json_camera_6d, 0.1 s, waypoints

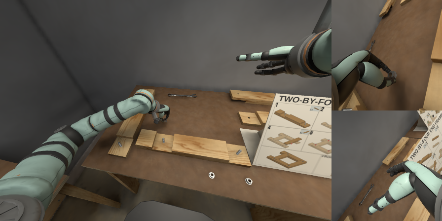R 222 -121 287, -45 -26 86, 87 8 48, 81, tips 13 -10 103, 18 89 104, 3 90 105. L -6 45 581, 4 70 71, -69 53 -49, 4, tips 13 -28 104, 13 -52 105, 6 -37 53. Base. Camera 506, -3 -71 -71
{"right": {"position": [0.222, -0.121, 0.287], "rotation": [0.192, -0.962, -0.194, 0.874, 0.077, 0.480], "gripper": 0.081, "thumb": [0.013, -0.010, 0.103], "index": [0.018, 0.089, 0.104], "middle": [0.003, 0.090, 0.105]}, "left": {"position": [-0.006, 0.045, 0.581], "rotation": [0.720, 0.478, -0.504, -0.693, 0.531, -0.487], "gripper": 0.004, "thumb": [0.013, -0.028, 0.104], "index": [0.013, -0.052, 0.105], "middle": [0.006, -0.037, 0.053]}, "base": [0.000, 0.000, 0.000]}

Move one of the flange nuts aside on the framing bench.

{"right": {"position": [0.222, -0.121, 0.287], "rotation": [0.190, -0.962, -0.196, 0.874, 0.075, 0.480], "gripper": 0.081, "thumb": [0.013, -0.010, 0.103], "index": [0.018, 0.089, 0.104], "middle": [0.003, 0.090, 0.105]}, "left": {"position": [-0.001, 0.058, 0.594], "rotation": [0.721, 0.482, -0.498, -0.692, 0.549, -0.469], "gripper": 0.000, "thumb": [0.015, -0.037, 0.101], "index": [0.014, -0.044, 0.103], "middle": [0.006, -0.038, 0.052]}, "base": [0.000, 0.001, -0.001]}
